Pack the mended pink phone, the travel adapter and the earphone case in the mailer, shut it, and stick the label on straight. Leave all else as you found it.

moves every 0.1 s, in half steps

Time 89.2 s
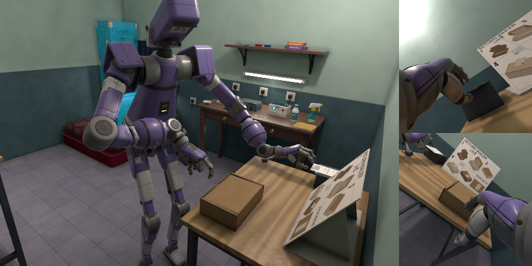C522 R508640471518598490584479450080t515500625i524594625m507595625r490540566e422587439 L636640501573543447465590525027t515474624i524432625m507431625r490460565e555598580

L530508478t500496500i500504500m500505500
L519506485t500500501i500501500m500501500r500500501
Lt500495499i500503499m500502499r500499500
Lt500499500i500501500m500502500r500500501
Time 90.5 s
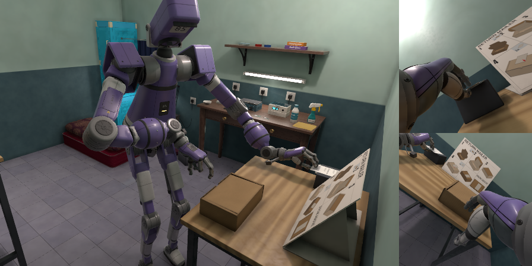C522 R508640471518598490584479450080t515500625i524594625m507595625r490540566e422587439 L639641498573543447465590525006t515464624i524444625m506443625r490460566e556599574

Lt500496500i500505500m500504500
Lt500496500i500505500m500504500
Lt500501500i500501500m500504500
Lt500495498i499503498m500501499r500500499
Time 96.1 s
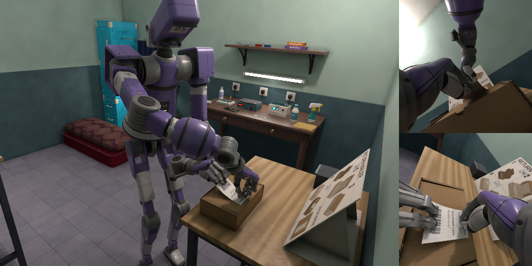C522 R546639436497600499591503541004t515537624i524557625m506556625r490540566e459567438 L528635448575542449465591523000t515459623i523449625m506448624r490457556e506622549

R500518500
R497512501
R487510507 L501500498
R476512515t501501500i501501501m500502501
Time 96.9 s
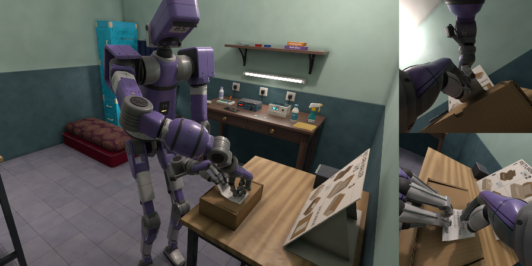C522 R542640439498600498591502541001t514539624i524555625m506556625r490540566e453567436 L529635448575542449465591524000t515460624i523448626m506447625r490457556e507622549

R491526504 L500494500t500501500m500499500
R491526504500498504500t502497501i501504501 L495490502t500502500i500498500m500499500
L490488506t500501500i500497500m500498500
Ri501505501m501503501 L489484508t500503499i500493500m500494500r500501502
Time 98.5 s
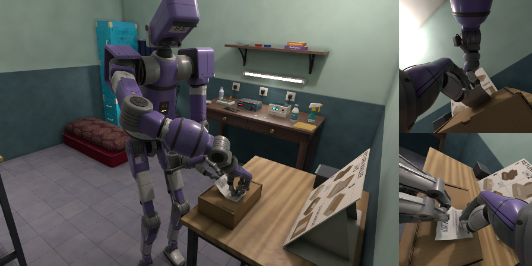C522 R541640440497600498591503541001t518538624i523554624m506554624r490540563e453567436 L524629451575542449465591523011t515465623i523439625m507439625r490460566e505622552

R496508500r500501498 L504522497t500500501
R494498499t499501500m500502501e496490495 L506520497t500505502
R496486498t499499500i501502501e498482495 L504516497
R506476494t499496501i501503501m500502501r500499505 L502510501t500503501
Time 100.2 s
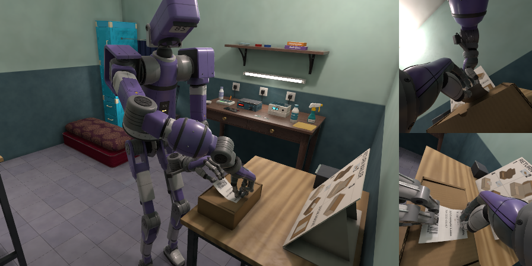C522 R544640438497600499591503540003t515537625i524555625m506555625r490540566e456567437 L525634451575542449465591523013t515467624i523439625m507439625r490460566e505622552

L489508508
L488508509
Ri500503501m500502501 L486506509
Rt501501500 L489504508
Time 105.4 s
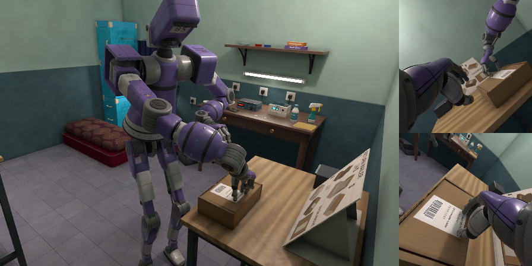C522 R544640437501600501565499576043t516517625i524576626m507576625r490540566e468571445 L534623504539571441461571559040t515481624i523426625m507426625r490460566e543591611

R500518500t499500500
Ri500501499m499501500
R496518500
R484518509t498501500m499502500
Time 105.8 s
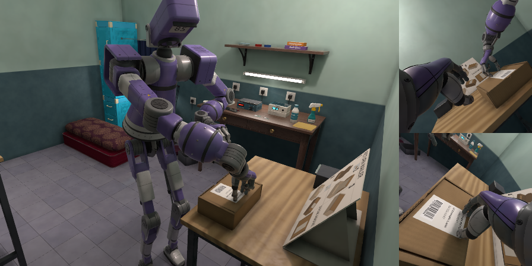C522 R545640437500600500565500576044t516517624i524576625m506575625r490540566e469571446 L534624504539571441461571559040t515481624i523426625m507426625r490460566e543591611

R468516521e445502463
R456516531
R450516534t505501500m501502501
R449514536t507501500
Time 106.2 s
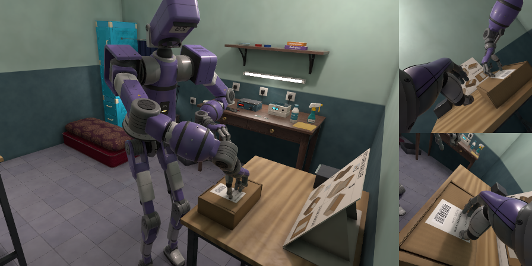C522 R539640441501600499565500576044t509517624i524577625m505576625r490540566e457570438 L534624504539571441461571559040t515481624i523426625m507426625r490460566e543591611

R450514534
R450512534t504500501i500500501
R452510535t504499501m501502501e453494482
R455502533t504498501
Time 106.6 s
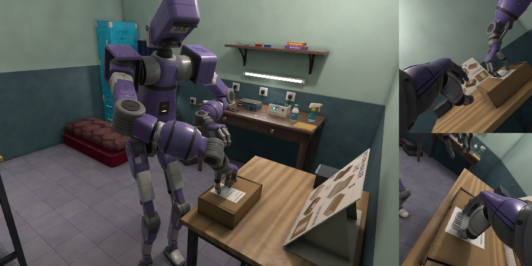C522 R529640449502600500565499576043t515518624i523576626m506577625r490540566e446569434 L534624504539571441461571559040t515481624i523426625m507426625r490460566e543591611

R462492525m501501501
R470476513503504499500
R477460501502512496500t499500500m500499500
R471460491503522495500t498500500
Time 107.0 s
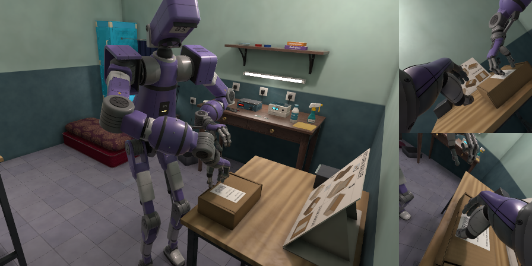C522 R523637452502600501566499575045t517517625i524576626m507578626r490540566e438565430 L534623504539571441461571559040t515481624i523426625m507426625r490460566e543591611

R459470487506530492500
R452474483507536490500e415476489
R452474483506538489500
R454474484506536489500
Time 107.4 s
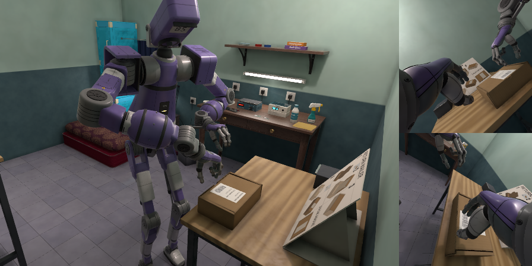C522 R514630448509600503583491555045t515517625i524576626m507577626r490540566e422560428 L534623504539571441461571559040t515481624i523426625m507426625r490460566e543591611

R452476483506536489500
R450476482506538489500
R452476483506536489500
R454476484506536489500
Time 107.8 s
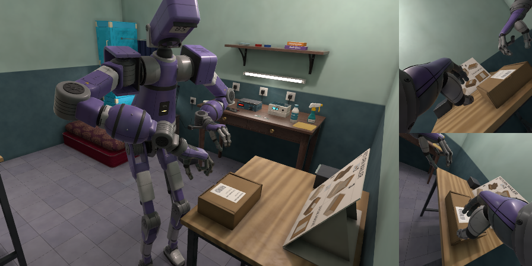C522 R505625445518598503593482531045t515517625i524576626m507577626r490540566e405556430 L534623504539571441461571559040t515481624i523426625m507426625r490460566e543591611

R456476485506536489500
R459478487506532489500
R464480490505528491500
R479488493
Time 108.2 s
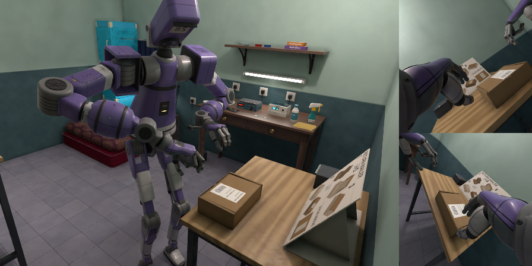C522 R497620442525597501596475509045t515517625i524576626m507577626r490540566e391555435 L534623504539571441461571559040t515481624i523426625m507426625r490460566e543591611

R493498496503506499500
hold
R500502500500500500500
hold
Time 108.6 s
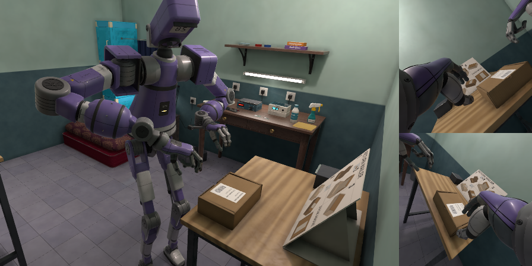C522 R496619442526597502596474506045t515517625i524576626m507577626r490540566e390555435 L534624504539571441461571559040t515481624i523426625m507426625r490460566e543591611

hold
hold
hold
hold
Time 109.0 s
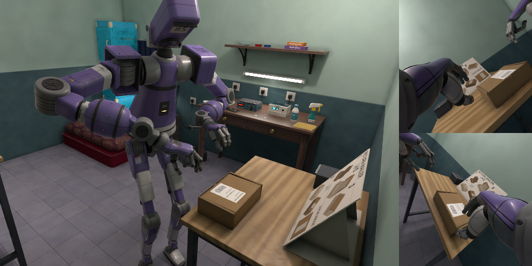C522 R496619442526597502596474506045t515517625i524576626m507577626r490540566e390555435 L534624504539571441461571559040t515481624i523426625m507426625r490460566e543591611

hold
hold
hold
hold
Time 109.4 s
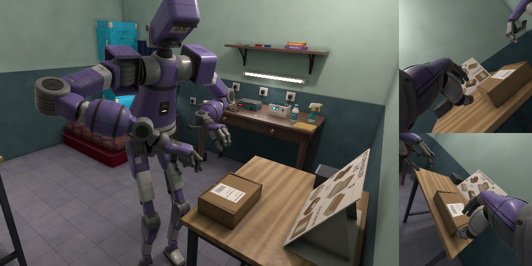C522 R496619442526597502596474506045t515517625i524576626m507577626r490540566e390555435 L534624504539571441461571559040t515481624i523426625m507426625r490460566e543591611

done
